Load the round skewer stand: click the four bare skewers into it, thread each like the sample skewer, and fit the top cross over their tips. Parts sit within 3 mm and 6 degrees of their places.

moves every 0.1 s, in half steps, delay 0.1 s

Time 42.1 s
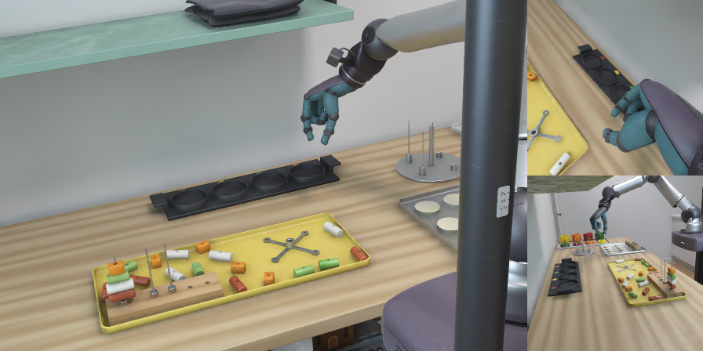C524 R513621561482597482429500570011t515529625i515565625m506543574r490540566l479539560e599546489

R388498383499512502500
R390498384500516500500
R387498385500520500500
R389498386500524500500
R390498384500528500500
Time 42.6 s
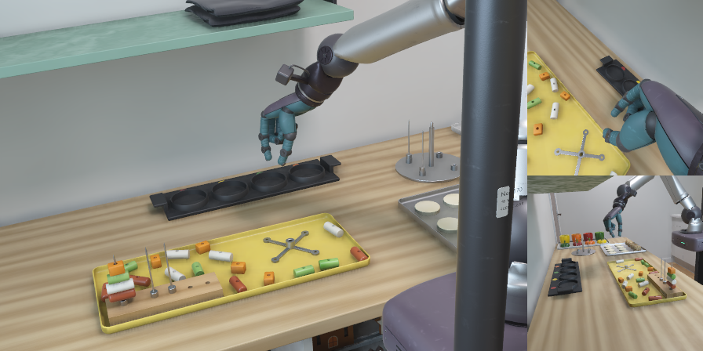C524 R490620539481597483434500575011t515529625i515565625m506543574r490540566l479539560e583534478

R390496384500532500500e389462411
R390496384502536501500e400476421
R391498385502542501500e410488435
R393498387501546503500e411496444
R396500390501550503500e409504456
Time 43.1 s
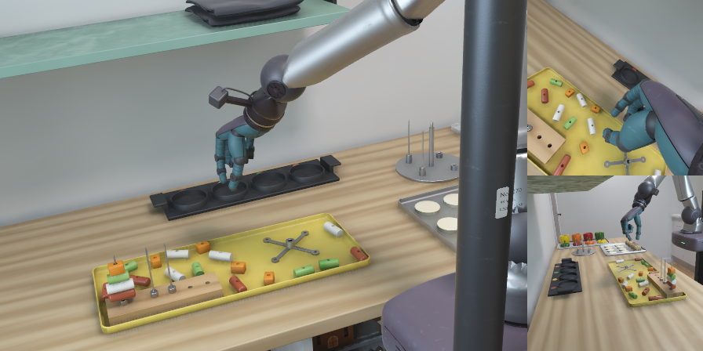C524 R469621518479597487451501587011t515529625i515565625m506543574r490540566l479539560e562527463

R396504395501552503500e404512461
R403516399501554503500
R411528408501552503500
R432542428502542501500
R456550449502530501500
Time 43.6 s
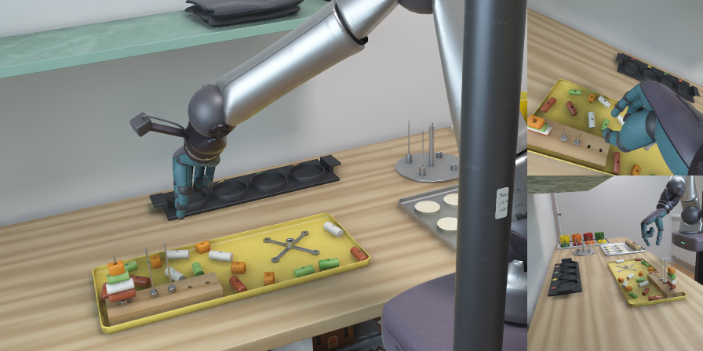C524 R449623499475597495483501598011t515529625i515565625m506543574r490540566l479539560e544529456

R478542471
hold
hold
hold
R501500498
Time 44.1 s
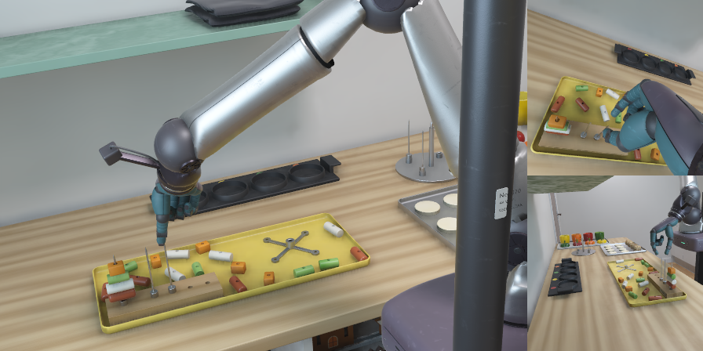C524 R443630493475597499496500600010t515529625i515565625m506543574r490540566l479539560e534533455

hold
R503502499
R504514499499502502500
R506532500
R504556499
R503578499
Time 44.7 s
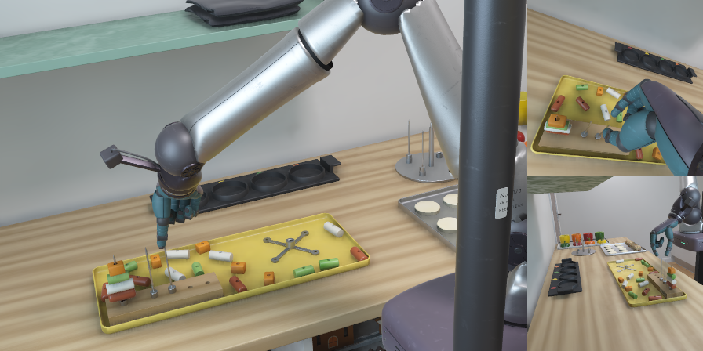C524 R443632492474597499496500600010t515529625i515565625m506543574r490540566l479539560e533534455

R503594499
R503596499
R503586499
R503570497
R504552499
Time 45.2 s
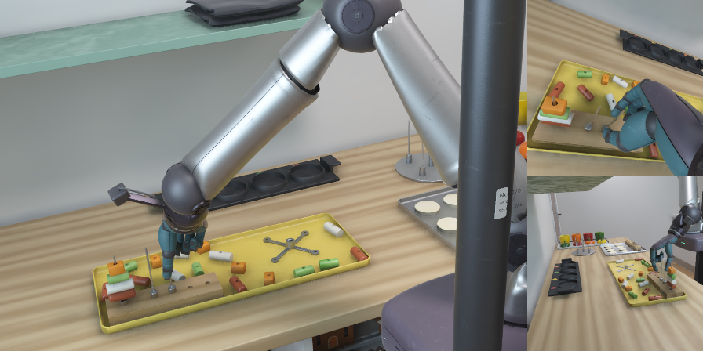C524 R443649493474597499497500600010t515529625i515565625m506543574r490540566l479539560e524539456

R503538497
hold
R503512499
R503504499
Rt500506499i501496500
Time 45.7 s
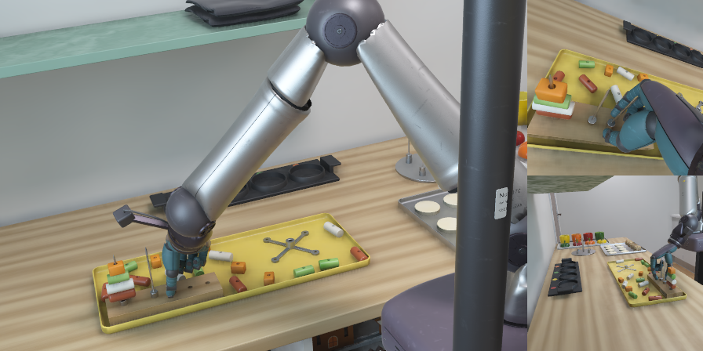C524 R443657492474597499497500600010t515529625i515565625m506543574r490540566l479539560e520543456

hold
Rt500505500i500496500
Rt500504500i500496500
Rt500504500i500496500
Rt500501500i500499500
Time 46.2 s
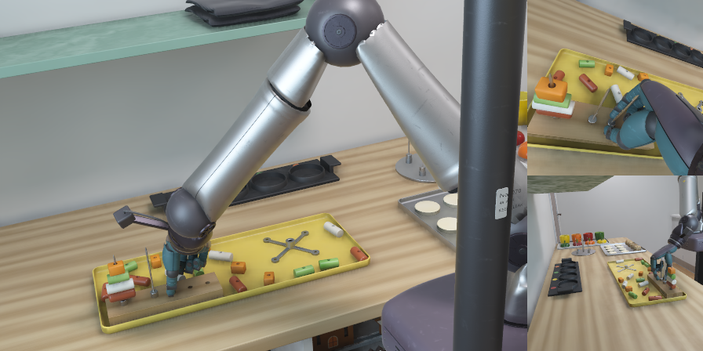C524 R443657492474597499497500600003t515534625i516561625m506543574r490540566l479539560e520543456

Rt500505498i501496498m500500499r500500499l500500499
Rt500508498i501493498m500500497r500500497l501500497
Rt500507498i501494498
Rt500507498m500500497r500500497l501501497
Ri501494498m500500497r500500497
